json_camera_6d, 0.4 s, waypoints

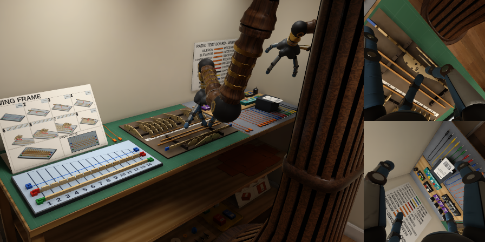R 587 -349 1844, -6 44 90, -77 55 -32, 195, tips 0 -110 179, 109 0 179, 0 109 179, -109 0 179. L 130 11 1568, 5 96 27, 67 17 -73, 13, tips 0 16 179, 144 0 159, 0 -16 179, -146 0 157. Base. Camera 1483, 5 -91 -40
{"right": {"position": [0.587, -0.349, 1.844], "rotation": [0.632, 0.711, -0.309, -0.773, 0.548, -0.320], "gripper": 0.195, "thumb": [0.000, -0.110, 0.179], "index": [0.109, 0.000, 0.179], "middle": [0.000, 0.109, 0.179], "ring": [-0.109, 0.000, 0.179]}, "left": {"position": [0.130, 0.011, 1.568], "rotation": [0.744, -0.213, 0.633, 0.667, 0.171, -0.726], "gripper": 0.013, "thumb": [0.000, 0.016, 0.179], "index": [0.144, 0.000, 0.159], "middle": [0.000, -0.016, 0.179], "ring": [-0.146, 0.000, 0.157]}, "base": [0.000, 0.000, 0.000]}

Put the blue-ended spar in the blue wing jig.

{"right": {"position": [0.588, -0.349, 1.844], "rotation": [0.632, 0.711, -0.308, -0.773, 0.548, -0.320], "gripper": 0.195, "thumb": [0.000, -0.110, 0.179], "index": [0.109, 0.000, 0.179], "middle": [0.000, 0.109, 0.179], "ring": [-0.109, 0.000, 0.179]}, "left": {"position": [0.148, 0.025, 1.592], "rotation": [0.745, -0.229, 0.626, 0.665, 0.174, -0.727], "gripper": 0.013, "thumb": [0.000, 0.016, 0.179], "index": [0.147, 0.000, 0.157], "middle": [0.000, -0.016, 0.179], "ring": [-0.146, 0.000, 0.157]}, "base": [0.000, 0.000, 0.000]}
